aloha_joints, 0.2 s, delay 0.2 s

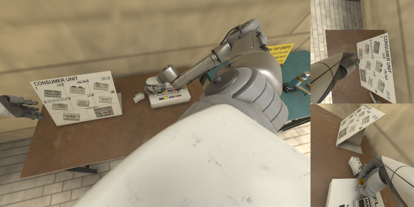R joints 31 79 -84 109 0 -18 76, 491 -376 78, -1 0 -100, 90 43 -1, 16, tips 16 33 134, 26 63 135, 6 68 135, -12 47 60. L joints 42 38 -20 101 -116 92 -50, 617 83 354, 15 -88 -45, -27 -48 84, 40, tips 30 -104 101, 29 -155 104, 5 -166 111, -19 -156 105. Torso joints 936. Base. Head -43 58. Camera 103 -48 760, 38 -36 -85, -69 -73 0
[0.736, 0.659, -0.353, 1.764, -2.022, 1.606, -0.880, 0.38, 0.030, -0.104, 0.101, 0.029, -0.155, 0.104, 0.005, -0.166, 0.111, -0.019, -0.156, 0.105, 0.546, 1.382, -1.467, 1.911, 0.008, -0.319, 1.329, 0.16, 0.016, 0.033, 0.134, 0.026, 0.063, 0.135, 0.006, 0.068, 0.135, -0.012, 0.047, 0.060, 0.936, 0.000, 0.000, 0.000, -0.756, 1.018]

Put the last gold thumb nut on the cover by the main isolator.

[0.739, 0.660, -0.353, 1.764, -2.022, 1.608, -0.878, 0.38, 0.031, -0.104, 0.101, 0.029, -0.155, 0.104, 0.005, -0.165, 0.111, -0.019, -0.156, 0.105, 0.382, 1.216, -1.246, 2.062, 0.054, -1.110, 1.832, 0.01, 0.013, 0.047, 0.129, 0.025, 0.059, 0.133, 0.007, 0.060, 0.132, -0.012, 0.047, 0.060, 0.935, 0.000, 0.000, 0.000, -0.756, 1.018]
